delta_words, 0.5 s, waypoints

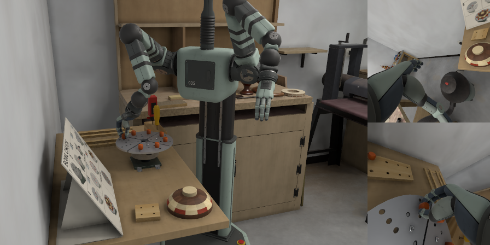R -260 525 1397, 0 100 0, -76 -1 65, 13, tips 12 25 104, 20 49 105, 5 51 106, -9 36 47. L 259 336 1089, 1 100 0, 28 0 96, 81, tips 13 31 88, 18 -110 90, 4 -111 90, -11 -111 88. Base. Camera 654, 0 32 95, 100 -1 0

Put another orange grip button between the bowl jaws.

R down 8 tipaway 0 close 12t501514496i499494498m500493497r500500500 L right 0 tipaway 0t500500500i500500500m500501500r500500500 B500500500
